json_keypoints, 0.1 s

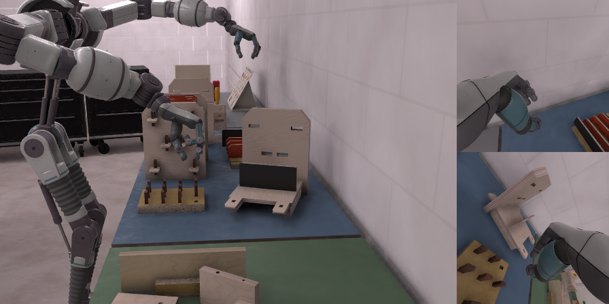R 529 -600 175, 7 -48 -88, 99 -10 14, 8, tips 21 39 153, 24 79 155, 8 54 93. L 811 356 416, 0 -47 -88, -100 2 -1, 42, tips 21 -27 153, 34 -89 154, 9 -89 154. Base. Camera 555 -2007 565, 6 96 -26, 100 -7 -1
{"right": {"points": [520.9, -542.6, 280.1, 515.8, -598.6, 173.2, 543.0, -601.4, 176.9], "thumb": [21.2, 38.7, 153.0], "index": [23.9, 79.0, 155.2], "middle": [8.4, 54.3, 93.1]}, "left": {"points": [812.0, 412.5, 522.3, 780.5, 356.7, 416.2, 842.4, 355.2, 416.7], "thumb": [20.9, -26.6, 153.3], "index": [33.8, -89.0, 154.4], "middle": [9.5, -88.8, 154.1]}, "base": [0.0, 0.0, 0.000]}

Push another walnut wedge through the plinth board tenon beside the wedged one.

{"right": {"points": [495.3, -555.2, 233.7, 491.6, -609.6, 125.9, 519.0, -611.7, 129.6], "thumb": [21.1, 38.1, 153.2], "index": [24.1, 79.0, 155.0], "middle": [8.4, 54.3, 93.2]}, "left": {"points": [812.3, 412.5, 521.5, 780.5, 356.7, 415.4, 842.7, 355.2, 415.8], "thumb": [21.1, -26.6, 153.3], "middle": [9.7, -88.6, 154.8]}, "base": [-0.2, 0.1, 0.000]}
